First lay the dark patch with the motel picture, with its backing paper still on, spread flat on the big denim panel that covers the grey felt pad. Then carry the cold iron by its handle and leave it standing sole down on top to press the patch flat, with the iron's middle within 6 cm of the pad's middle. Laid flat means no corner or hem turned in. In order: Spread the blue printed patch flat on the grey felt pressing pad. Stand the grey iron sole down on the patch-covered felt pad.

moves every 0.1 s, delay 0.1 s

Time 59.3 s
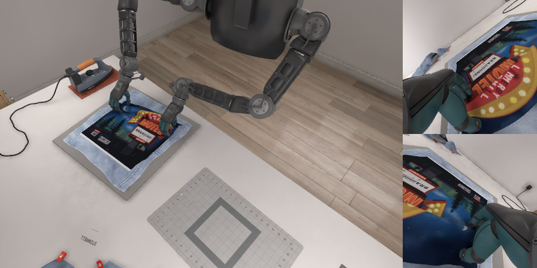C551 R405739492499600498439498420040t516519624i521574626m504574625r488575622e424623572 L465738457496600495560506580054t515488624i521419625m504419625r488418622e564685439

Rt499500500
hold
R500503500
hold
R500503501
R500504501500500500500t499495500i499507499m500506500r500505500 Lt501498500
R501503501t499480500i499522499m500518500r500515500
Rt499467498i499537496m500528500r500523501
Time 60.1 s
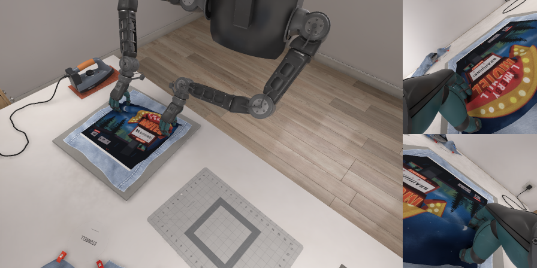C551 R405740492499600499439498420041t516518624i521575625m504575625r488576622e424623571 L465738457496600495560506580054t515488624i521419625m504419625r488418622e564685439

Rt500463495i500527498m500531499r500526500
R502504502t501468491i500511499m500522498
Rm500513498
R500502500t500500501m500508499
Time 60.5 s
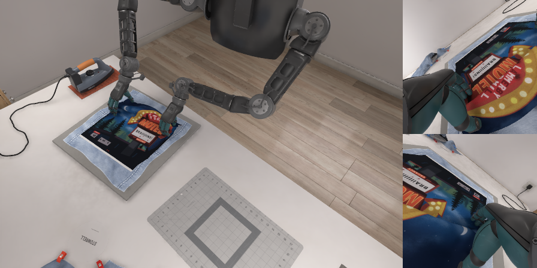C551 R405740492499600499439498420096t515482621i521609623m504606625r488605622e424624571 L465739457496600495560506580053t515487624i521419625m504419625r488418622e564685439

R500502500t501509505i501498501m500504500
R500502500t501510505m500501500 Lt500500499
R500503500t499506502m500500501 Lt500501500
Rt499505502m500498501
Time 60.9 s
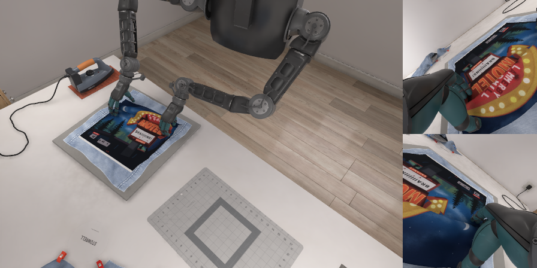C551 R405740492498600498439498420096t516483622i521606624m504612624r488607622e424624571 L465739457496600495560506580052t515486624i521419625m504419625r488418622e564685439

R501503501t499506502m500498501
R502504502t499506502m500497501
R503504503m500496501
R503504504t499506502m500495501
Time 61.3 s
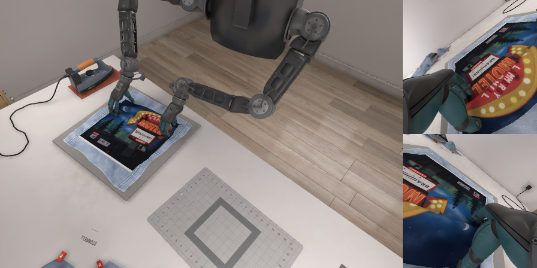C551 R405740492498600498439497420096t516485622i521606624m504611624r488607622e424624571 L465738457496600495560506580053t515487624i521419625m504419625r488418622e564685439

R504504504t499506502m500494501
R504504505i499500500m499493501
R504504505t498505501m499493501
R504504505m500493502
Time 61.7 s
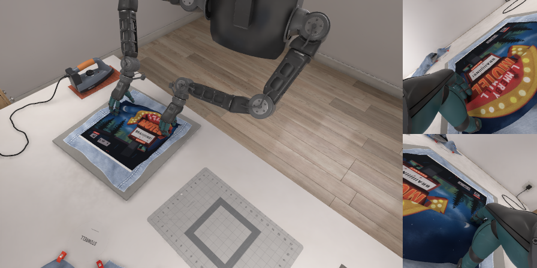C551 R406740493499600498439498420096t516489623i521606624m504609624r488607622e424623572 L465738456496600495560506580054t515488624i521419625m504419625r488418622e564685439

R504504505m500493502
R504504506t499501501m500493502
R504505506t499500500m500492501
R504505506501500499500t499498499i501500500m501493501 Lt499500500
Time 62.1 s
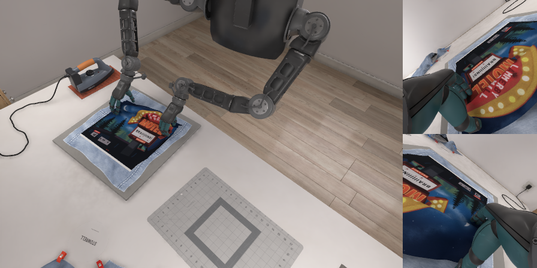C551 R407740494499600498439498420096t515492624i521606624m503608625r488607622e424622572 L465738456496600495560506580054t515488624i521419625m504419625r488418622e564685439

R505505506t498496499
R506505506t498494498
R506505507t498493498
R506505507t499491497
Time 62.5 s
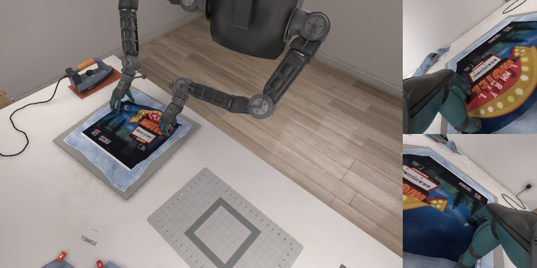C551 R407740495499600499439498421095t515495625i521606624m504605625r488607622e424622572 L465738456496600495560506580054t515488624i521419625m504419625r488418622e564685439

R506505507t499489496m500496501
R506505507t499488496m500497501 Lt500499500
R505504506
R505504505t500501501 Lt501500500
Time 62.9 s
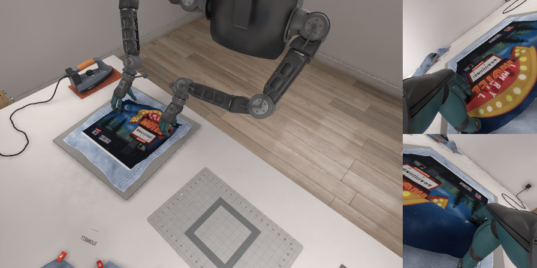C551 R408740497498600498439498420096t514484622i521606624m504609625r488607622e424621573 L465738457496600495560506580053t514487624i521419625m504419625r488418622e564685439

R505504505t501504502m500492502
R504504505m500491502
Rm500490501
Rt501503501
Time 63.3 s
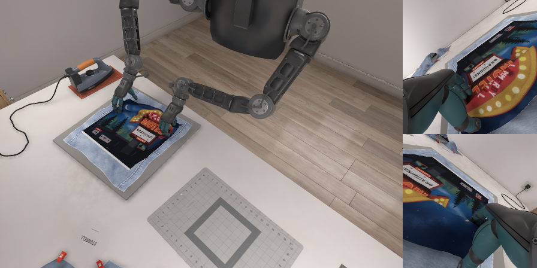C551 R409740497498600498439497420096t514486622i521606624m504609625r488607622e425621573 L465738457496600495560506580053t515487624i521419625m504419625r488418622e564685439

Rt501503501m500489501
Rm500490502
Rt501504501 Lt501501500
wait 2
Lt501501501
Rt501504501
Rm500490502
Lt502501500
Rt501503501
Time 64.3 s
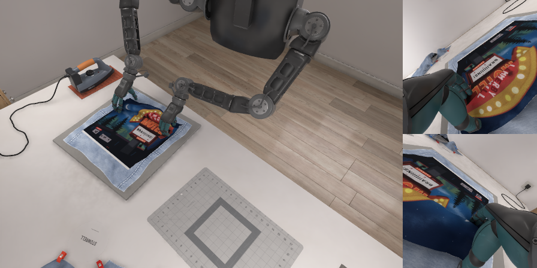C551 R409740497498600498440497420096t516489623i521606624m504607625r488607622e425621573 L465738456496600495560506579054t515487625i521419625m504419625r488418622e564685439

Rt502504501
hold
Rt502505501
hold
hold
Rt501502500
hold
Rt500501500
hold
hold
Lt501502499
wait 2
Rt499502500 Lt501501500
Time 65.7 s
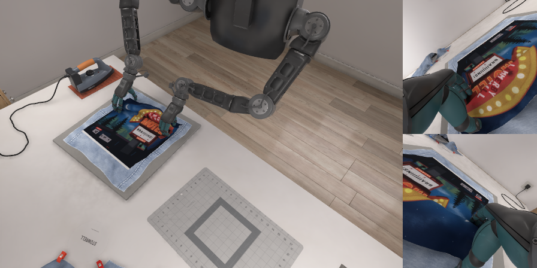C551 R409740497498600498439497420096t516490623i521606624m504606625r488607622e425621573 L465739456496600495560506579054t515488624i521419625m504419625r488418622e564685439

Rm501491502
hold
hold
Lt501500501
R504505503
hold
hold
Lt501500500
Rm500491501
hold
Lt501499500
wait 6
Lt500499500
hold
hold
Rt500501501
Rm501491502
hold
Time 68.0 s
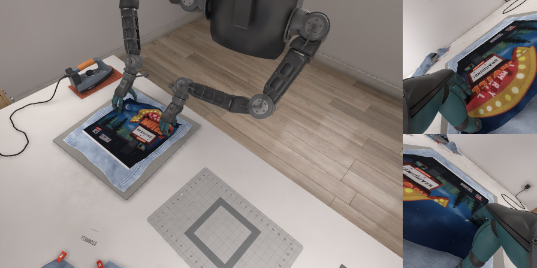C551 R409740497498600498439497421096t515491623i521606624m504606625r488607622e425621573 L465738457496600495560506580054t515488624i521419625m504419625r488418622e564685439

hold
Rt500501500
hold
Rm501492501
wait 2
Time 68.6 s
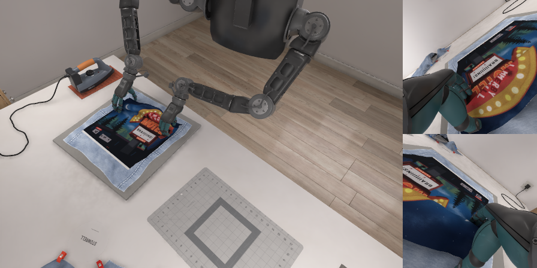C551 R409740497498600498439497421096t516492623i521606624m504606625r488607622e425621573 L465738457496600495560506580054t515488624i521419625m504419625r488418622e564685439

R503496503 L501493500
R503486503 L501484500t501505500i500494500m500494500r500494500
R502474502t500498500m500498500 L499474499500501500500t501518500i500482500m500482500r500482500
R502467502t500496500m499505499 L495470498500503500500t500522499i500478499m500476500r500477500
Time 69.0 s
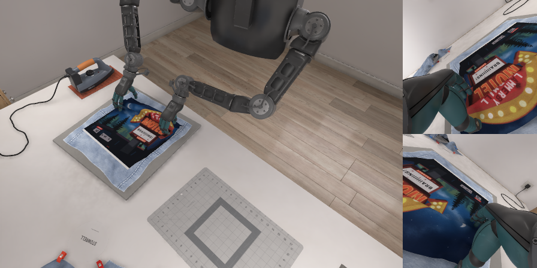C551 R410736498499600499439499421095t516492623i521606624m505599626r488607622e425618574 L465734457496600495560506579060t515490625i521415625m504416625r488415622e564684438

R507474507m499507499 L488476494501507499500t500519498
R512486512501500499500t500498500 L483487492501512499500i500493499e492487488
R514495515 L480494489501515499500i500497499r500497500
R514499516m500501500 L480497488501515498500r500499500
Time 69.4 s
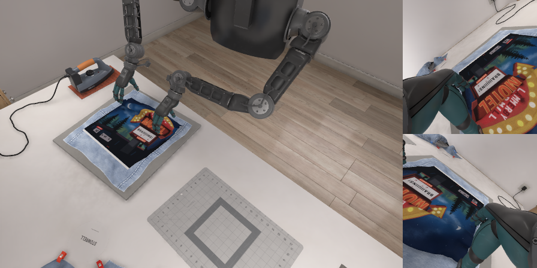C551 R413727502500600500439500421096t515488623i521606624m504605625r488607622e429608577 L460725454497600496570505571096t515512623i521395624m504394625r487394622e562680434

R515500517 L479499489502515498500i500499500
R515501517501500499500 L479500490502515499500e490483490
R514501515 L480500489501514499500e489479487
R513501513 L482499489501513499500e490482491
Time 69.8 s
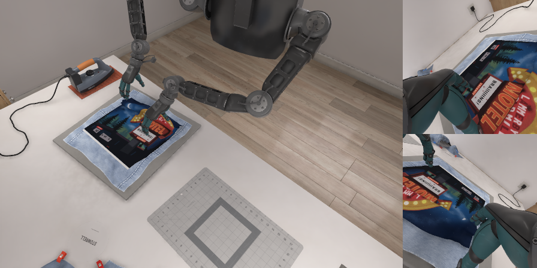C551 R420727509500600501439501421096t515488623i521606624m504606626r488607622e431604580 L451725450499600499584502554096t515513623i521394624m504394625r487393622e558674430

R511501511 L485499493501511499500e493489496
R508500509501500499500 L489499495501508500500
R505500505 L494500497
hold
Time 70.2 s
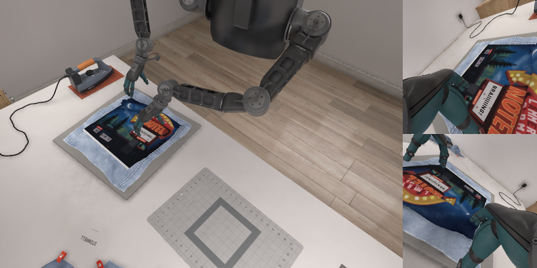C551 R424727513501600501439502421096t515488623i521606624m504606626r488607622e433603582 L445725446500600500591500541096t515513623i521394624m504394625r487393622e555669428

L500500500500500500500
hold
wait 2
R500500499500499500500 L502501499 B501500498
R500500497 L503501498 B501500496
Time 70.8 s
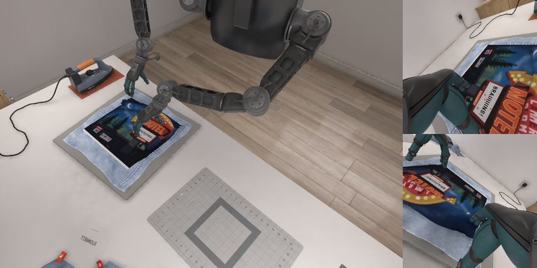C551 R424727514502600501439502421096t515488623i521606624m504606626r488607622e433602582 L445724446500600500591500541096t515513623i521394624m504394625r487393622e554669428

R500500496500499500500 L503500497500499500500 B501500495
R501500496500499500500 L504500497500498500500 B502500494
R502500495500498500500 L505500496 B502499493
R502500493 L506500494500498500500 B502499491
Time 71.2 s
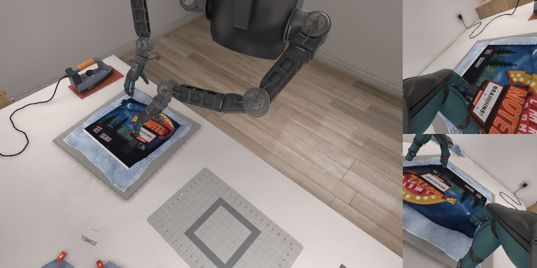C551 R424727514502600501440502420096t515488623i521606624m504606626r488607622e433603583 L445725446500600500591500541096t515513623i521394624m504394625r487393622e554669426

R501500493500498500500 L506500495500498500500 B503500490
R503501492500497500500 L508501494500498500500 B503500489
R502500490500497500500 L508500492500497500500 B504499488
R502500491500497500500 L508499494500497500500 B504499486
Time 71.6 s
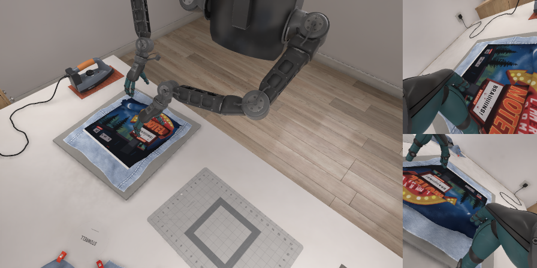C551 R424727513502600501440502420096t515488623i521606624m504606626r488607622e434604584 L445725446500600500591500541096t515513623i521394624m504394625r487393622e554670424

R502500490500497500500 L510500492500497500500 B504499485
R504500489500497500500 L511500491500497500500 B504499484
R503500488500497501500 L512501491500497500500 B505499483
R503500487500497500500 L511500491500496500500e509500492 B506499482
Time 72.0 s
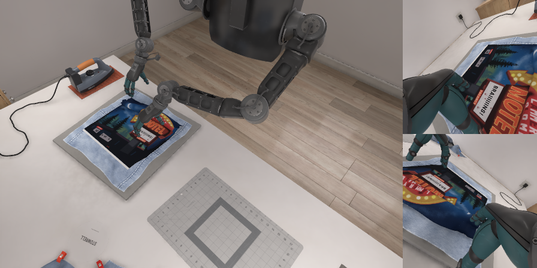C551 R424727513502600502440502420096t515488623i521606624m504606626r488607622e434606587 L445725446500600500591500541096t515513623i521394624m504394625r487393622e552671420

R503500486499496500500 L512500489500496499500 B506499481
R503500486499496500500 L512499489500496500500 B506499480
R504500487500496500500 L514500490500496500500 B506499480
R505500486500496500500 L514501490500496500500 B506499479
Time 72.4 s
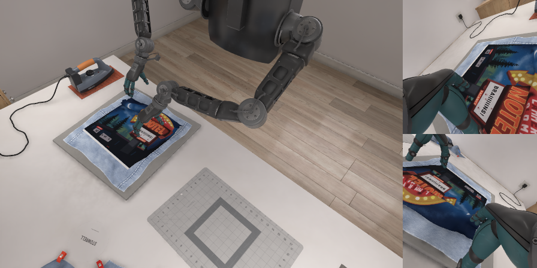C551 R424727513501600501440501420096t515488623i521606624m504606626r488607622e435609591 L445724446500600500591500541096t515513623i521394624m504394625r487393622e549672413

R504500485500495500500 L514500488500495500500 B507500478
R503500484500495500500 L515500488500495500500 B507500477
R504500484500495500500 L515500488500495500500 B507499477
R503500485500495500500 L515500489500496499500e511500490 B507499476
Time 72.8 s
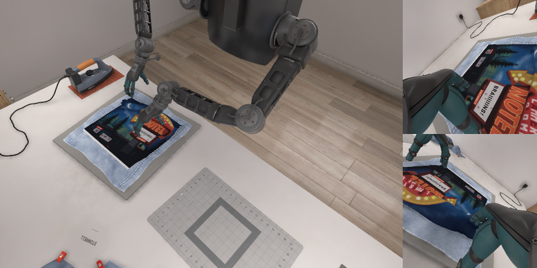C551 R424727513501600501440502420096t515488623i521606624m504606626r488607622e436612594 L445724446500600500591500542096t515513623i521394624m504394625r487393622e547673409

R503500485500495500500 L515500489500496499500e511499490 B507500475
R504500483500495500500 L515500487500495500500e513500491 B507500475
R505500483500495500500 L516501488500494500500 B508500475
R503500485500495500500 L515501489500495500500 B508501475
